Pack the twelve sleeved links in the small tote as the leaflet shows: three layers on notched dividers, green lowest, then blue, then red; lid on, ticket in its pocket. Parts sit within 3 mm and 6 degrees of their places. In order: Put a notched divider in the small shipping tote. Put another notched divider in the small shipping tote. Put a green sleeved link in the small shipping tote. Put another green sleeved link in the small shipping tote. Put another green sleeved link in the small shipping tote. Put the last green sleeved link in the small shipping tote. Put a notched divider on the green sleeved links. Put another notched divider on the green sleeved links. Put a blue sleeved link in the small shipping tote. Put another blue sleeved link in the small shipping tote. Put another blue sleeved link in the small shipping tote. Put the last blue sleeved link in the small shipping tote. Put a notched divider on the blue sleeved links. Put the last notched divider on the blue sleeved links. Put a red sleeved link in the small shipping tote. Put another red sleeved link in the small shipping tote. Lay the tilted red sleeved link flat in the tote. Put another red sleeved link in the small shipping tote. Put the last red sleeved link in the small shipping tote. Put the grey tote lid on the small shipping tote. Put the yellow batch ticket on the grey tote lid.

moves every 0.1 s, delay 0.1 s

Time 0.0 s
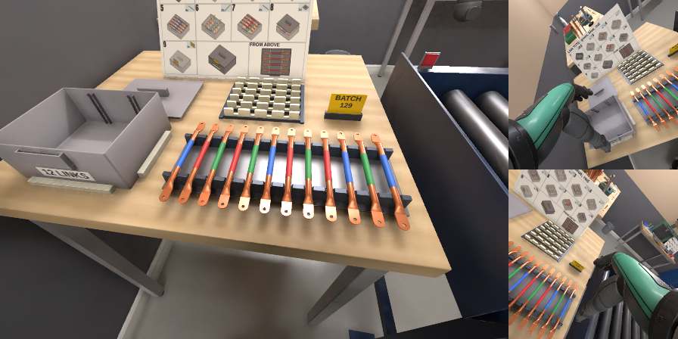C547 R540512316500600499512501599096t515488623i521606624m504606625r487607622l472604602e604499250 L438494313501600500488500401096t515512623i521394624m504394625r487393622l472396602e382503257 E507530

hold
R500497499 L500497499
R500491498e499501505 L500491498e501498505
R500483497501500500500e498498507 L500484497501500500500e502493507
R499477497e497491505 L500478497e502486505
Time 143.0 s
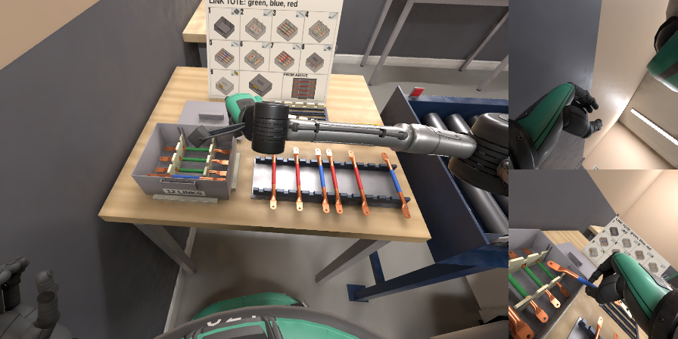C554 R483589347489594533478466591000t515535625i516555626m507544565r490541558l479538554e575557306 L432570261532438572589546500021t515471624i521436626m504435625r488435622l472433610e436570159 E490549

R451501510500520499500e423505512
R458506508500517498500e432501505
R466509506500513498500e446497501
R477511504500509499500e463498498
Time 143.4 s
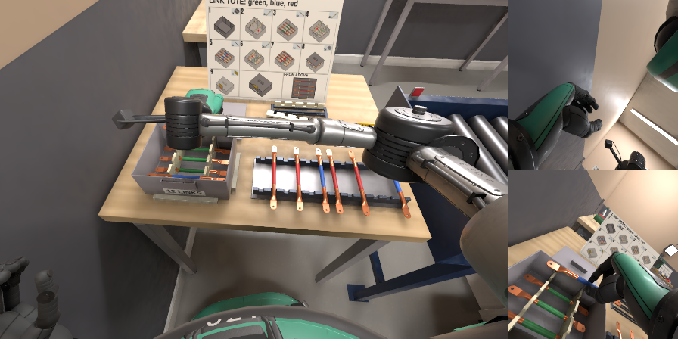C554 R464592349500594533503467594000t515535625i516555626m507544565r490541558l479538554e547559306 L430572260533438571589546499021t515471624i521436626m504435625r488435622l472433610e433571158 E490549

R488510502500505500500
R496507501500502500500
R499504500
hold
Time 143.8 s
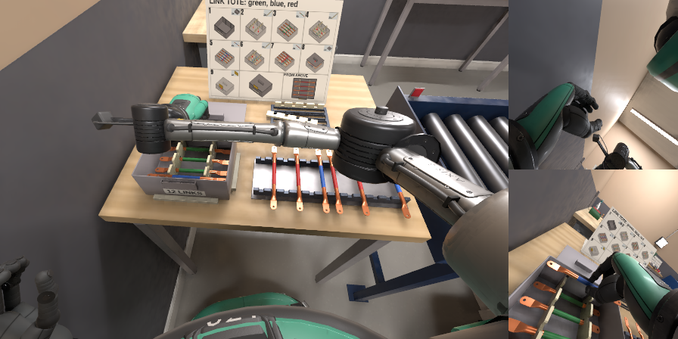C554 R460594352502594533507467594000t515535625i516555626m507544565r490541558l479538554e543558307 L432570261532438572589546500021t515471624i521436626m504435625r488435622l472433610e436570159 E490549

R500500500
hold
hold
R501504500
R501509500500500501500
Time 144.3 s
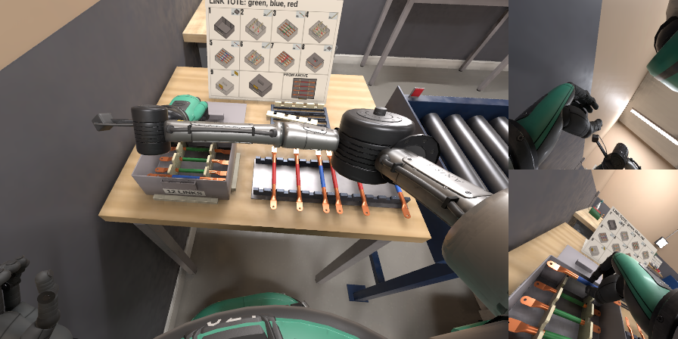C554 R460594352502594533507467594000t515535625i516555626m507544565r490541558l479538554e543558307 L432570261532438572589546500021t515471624i521436626m504435625r488435622l472433610e436570159 E490549

R500517500
R500521500
R500521500
R500517500
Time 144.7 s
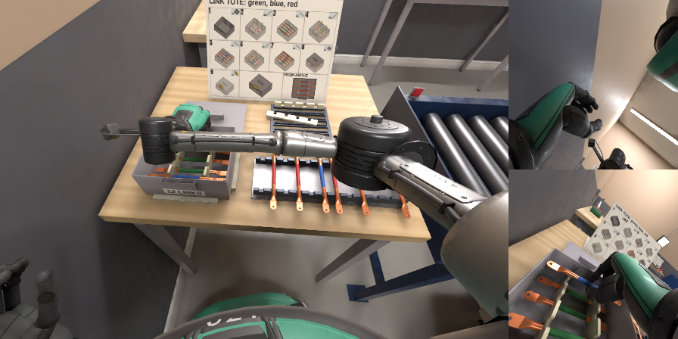C554 R460601352501594533507467594000t515535625i516555626m507544565r490541558l479538554e543561306 L432570261532438572589546500021t515471624i521436626m504435625r488435622l472433610e436570159 E490549

R500513500
R500510500
R500507500
R500506500
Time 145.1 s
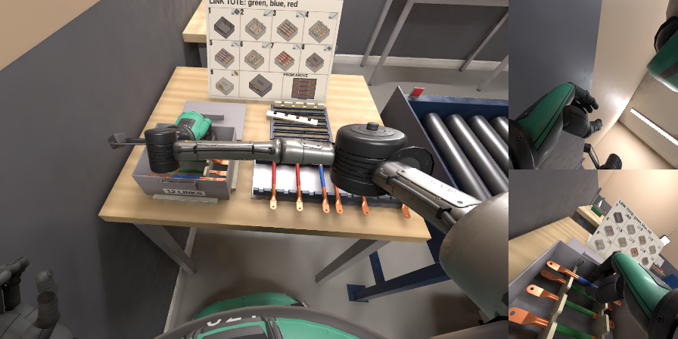C554 R460607352501594533507467594000t515535625i516555626m507544565r490541558l479538554e543563305 L432570261532438572589546500021t515471624i521436626m504435625r488435622l472433610e436570159 E490549

hold
hold
hold
Rt501505499i501496499
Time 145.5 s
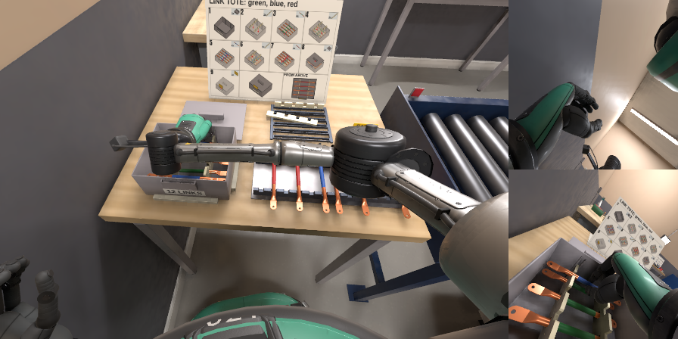C554 R460607352501594533507467594000t515535625i516555626m507544565r490541558l479538554e543564304 L432570261532438572589546500021t515471624i521436626m504435625r488435622l472433610e436570159 E490549

Rt500501500i500499500
Rt500499500i500501500
Rt500498500i500501500
Rt500498500i500502500
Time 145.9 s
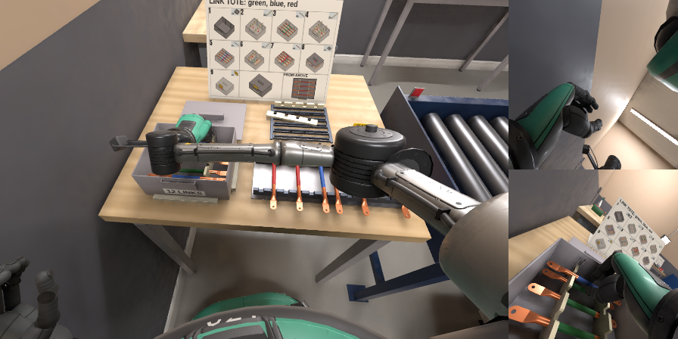C554 R460607352501594533507467594002t515534625i516557626m507544565r490541558l479538554e543564305 L432570261532438572589546500021t515471624i521436626m504435625r488435622l472433610e436570159 E490549

Rt500497500i499503500
hold
Rt500499500i499503500m500500502r500500502l500500501
Rl500500502
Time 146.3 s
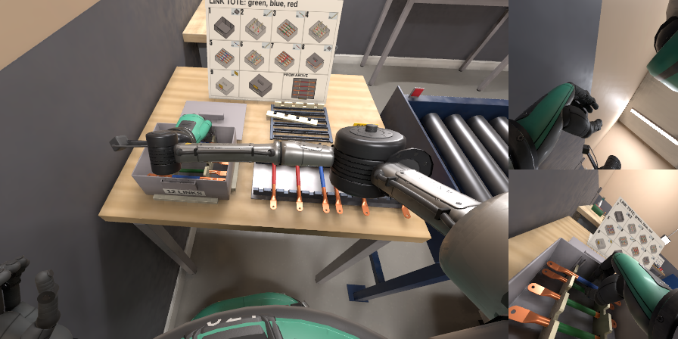C554 R460607352501594533507467594005t515531625i516559626m507544565r490541558l479538554e543564305 L432570261532438572589546500021t515471624i521436626m504435625r488435622l472433610e436570159 E490549

Rt500501500m500497505r500501504l500501504
Rm500498505r500500504
Rl500501503
R500497499i500500499m500500502
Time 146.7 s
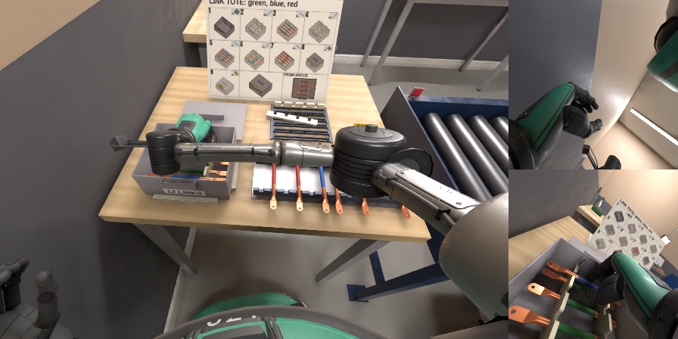C554 R460607352501594533507467594004t515532625i515561626m507542571r490541563l479539558e543564304 L432570261532438572589546500021t515471624i521436626m504435625r488435622l472433610e436570159 E490549

R500493498m500501502r499500502e500495503
R502484497l500500501e503492505
R505474494499498499500r500500502e509489507
R512468492498493499500m499501502
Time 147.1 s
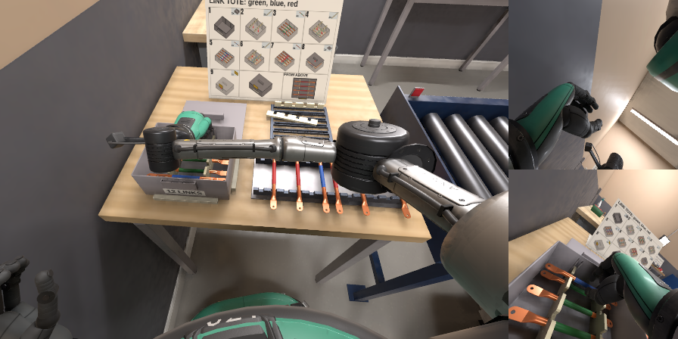C554 R460602351501594533507467594005t515532625i516561625m507543573r490541565l479539559e544561306 L432570261532438572589546500021t515471624i521436626m504435625r488435622l472433610e436569159 E490549

R523468489497487498500r500499501
R532475489497483497500
R537483489497481497500
R537490490496480497500e558487496
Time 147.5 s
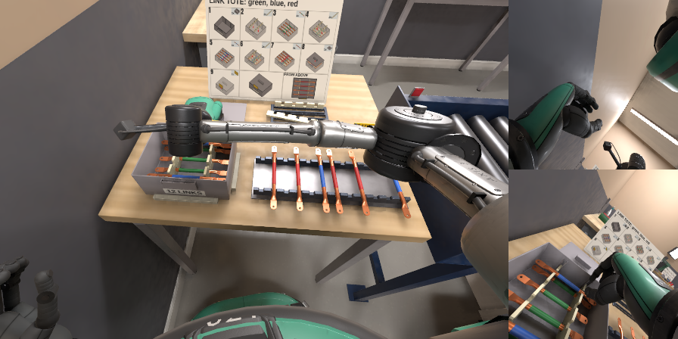C554 R471591346497595530486470594005t515532625i516561625m506544575r490540566l479539560e562557308 L432570261532438572589546500021t515471624i521436626m504435625r488435622l472433610e436569159 E490549

R537495491496480497500e558486491
R536498491496480497500e556486486
R536501491496481497500e554486482
R536502491496481497500
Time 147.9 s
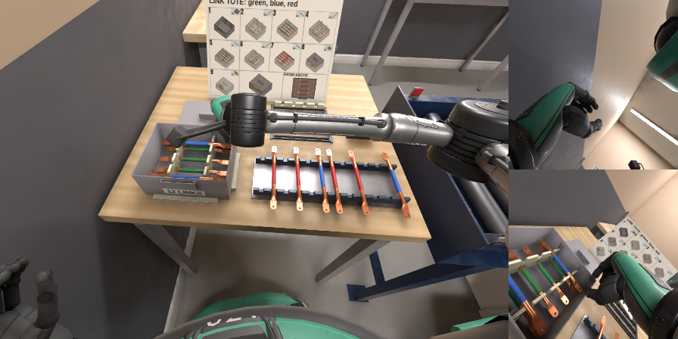C554 R484590343494597525462475589005t515532625i516561625m506544575r490540566l479539560e579553306 L432570261532438572589546500021t515471624i521436626m504435625r488435622l472433610e436569159 E490549

R537504492496480497500
R537505493496480497500
R537506493496480496500
R536507492496481496500
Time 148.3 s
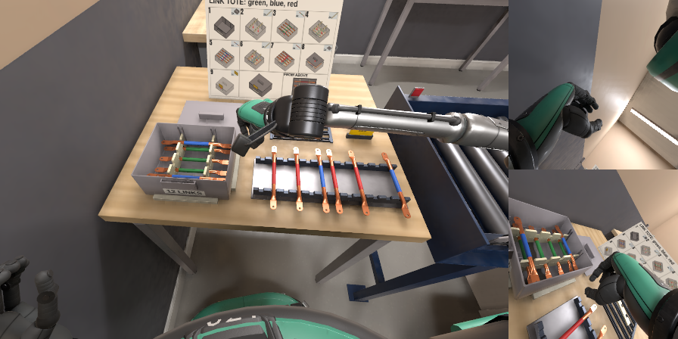C554 R499592340493598518439481577005t515532625i516561625m506544575r490540566l479539560e599547296 L432570261532438572589546500021t515471624i521436626m504435625r488435622l472433610e436569159 E490549

R536507493496481497500
R535507493496480497500
R536507493496480497500
R536508492496481497500
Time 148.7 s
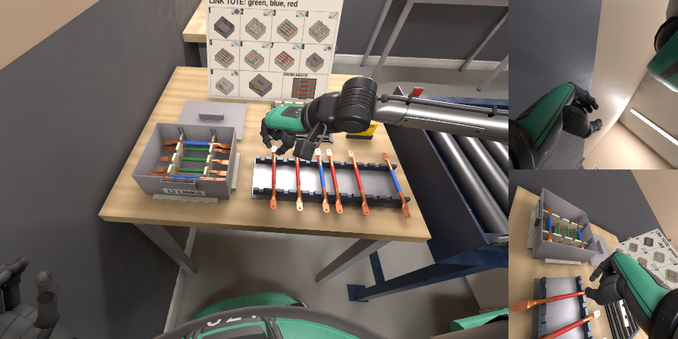C554 R515595336494599511417489555005t515532625i516561625m506544575r490540566l479539560e614539283 L432570261532438572589546500021t515471624i521436626m504435625r488435622l472433610e436569159 E490549

R536509493496481497500
R535509493496480496500
R535510493496480496500
R534510492496481497500
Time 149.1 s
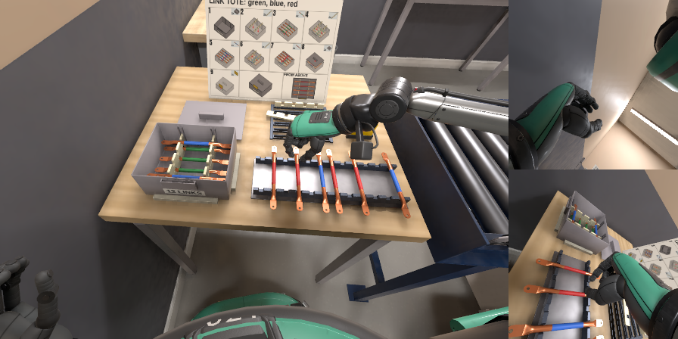C554 R527598334496600506406494535005t515532625i516561625m506544575r490540566l479539560e618537276 L432570261532438572589546500021t515471624i521436626m504435625r488435622l472433610e436569159 E490549

R532510493496482497500
R528510494496484497500
R523511495497487497500
R517511496498490498500
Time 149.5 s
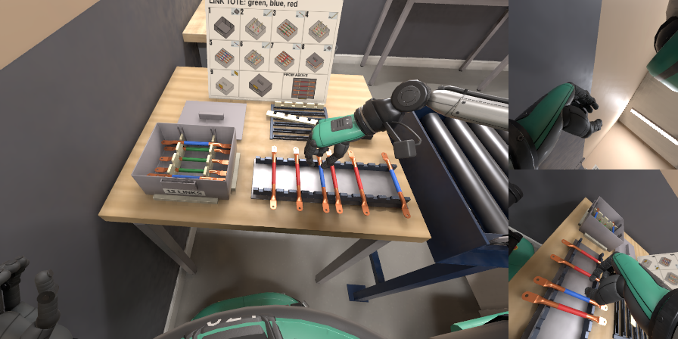C554 R541603331499600501401499511005t515532625i516561625m506544575r490540566l479539560e621536272 L432570261532438572589546500021t515471624i521436626m504435625r488435622l472433610e436569159 E490549

R510509497498494499500
R505506498499497499500
hold
R500501500
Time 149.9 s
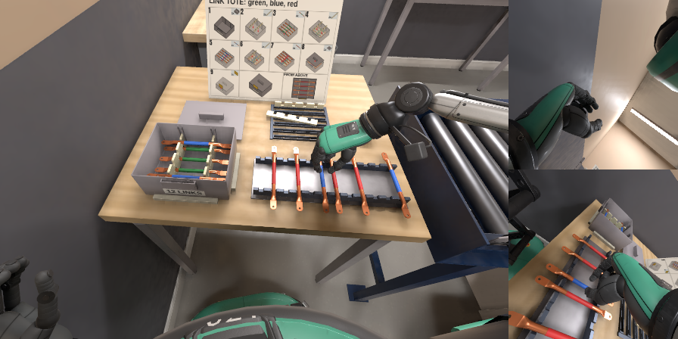C554 R544605330500600499400500505005t515532625i516561625m506544575r490540566l479539560e621536272 L432570261532438572589546500021t515471624i521436626m504435625r488435622l472433610e436569159 E490549

hold
hold
R500505500
R500510500
R499514500
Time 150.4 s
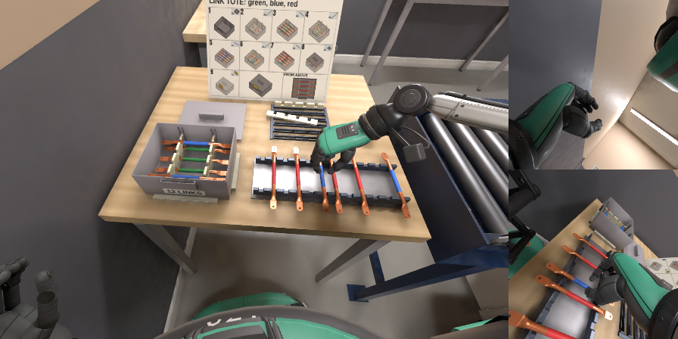C554 R544607330501600499400501505005t515532625i516561625m506544575r490540566l479539560e620537272 L432570261532438572589546500021t515471624i521436626m504435625r488435622l472433610e436569159 E490549

R499513500
R500510500
R500506500500500501500
R500503500
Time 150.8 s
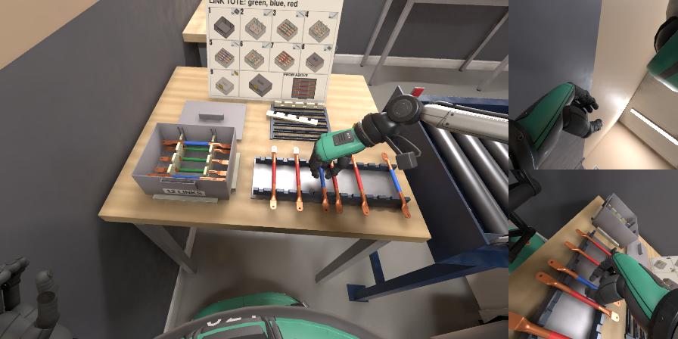C554 R544611330501600499400501505005t515532625i516561625m506544575r490540566l479539560e620538273 L432570261532438572589546500021t515471624i521436626m504435625r488435622l472433610e436569159 E490549

hold
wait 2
Rt500507499i500496500
hold
hold
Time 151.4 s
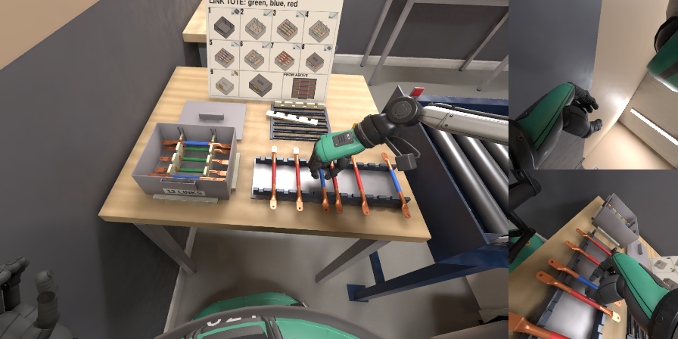C554 R543612330500600499400500505001t515535625i516559625m506544575r490540566l479539560e620538273 L432570261532438572589546500021t515471624i521436626m504435625r488435622l472433610e436569159 E490549

Rt500499500i500496500
Rt501504499i501497499m500500499
Rt501508497i501493497m501500497r500500497l501500498
R500496500t501510497
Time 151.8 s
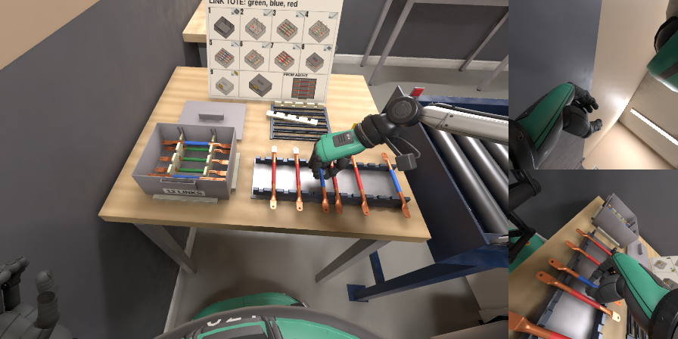C554 R543612330500600499400500505000t515535625i516557626m506544574r490540566l479539560e620538273 L432570261532438572589546500021t515471624i521436626m504435625r488435622l472433610e436569159 E490549

R500490500i501493498m500500497r500500497l501500497
R500488500m500500497r500500497l501500497
Rm500500497r500500497
Rm500500497r500500497l500500498
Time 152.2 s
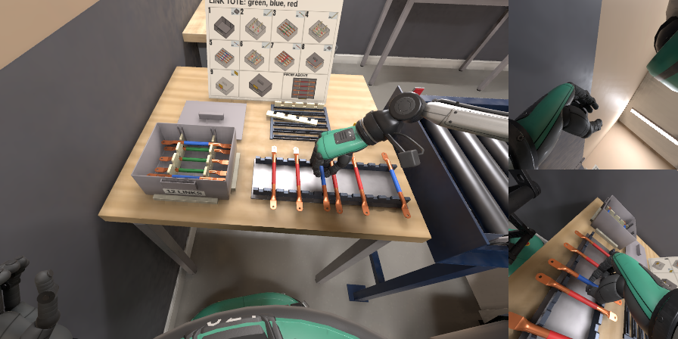C554 R543609330500600499400500505000t515537624i516557625m506544571r490540563l479539557e620537272 L432570261532438572589546500021t515471624i521436626m504435625r488435622l472433610e436569159 E490549

Rm500500497r500500497l500500498
hold
Rm500500497r500501498l501499500
Rm500500498
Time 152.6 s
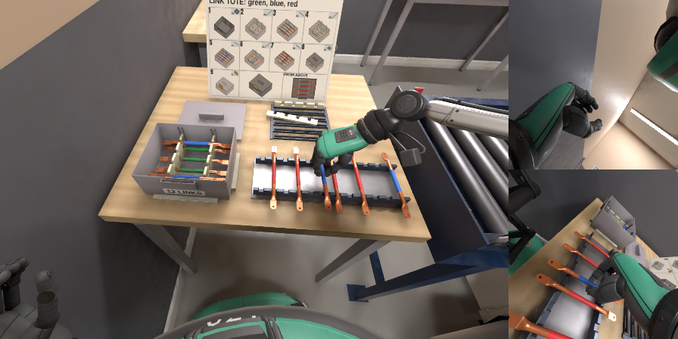C554 R543609330500600499400500505000t515537624i516557625m507544566r490540559l479539554e620537272 L432570261532438572589546500021t515471624i521436626m504435625r488435622l472433610e436569159 E490549

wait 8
R499494500
R497488500500502500500
R489480501500506500500
R481475501500510500500
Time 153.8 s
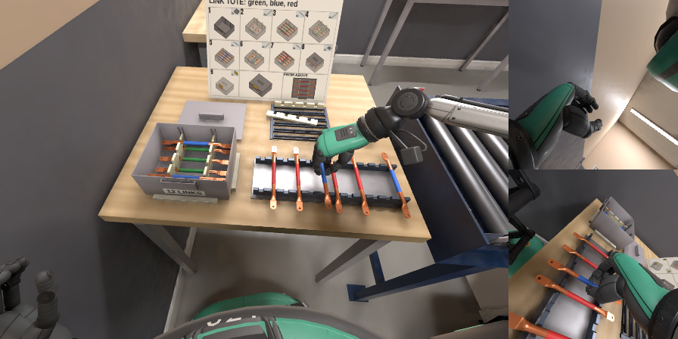C554 R543606330500600499400500507000t515537624i516557625m507544566r490540558l479538554e621536272 L432570261532438572589546500021t515471624i521436626m504435625r488435622l472433610e436569159 E490549

R472474502501515501500
R466478502502518501500e497495508
R463483501501520501500
R462485501501520501500
